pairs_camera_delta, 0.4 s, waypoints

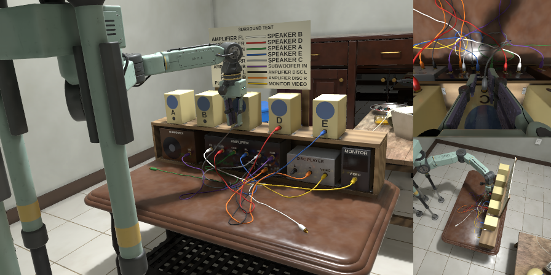R 106 -64 1368, 10 94 32, -82 -10 56, 23. Base. Camera 562, -8 -96 -28

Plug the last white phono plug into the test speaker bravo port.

position x=+29 y=+35 z=-116 rotation rx=+2.1 ry=+26.4 rz=+7.9 | base forward=+0 left=+0 turn_left=+0.0
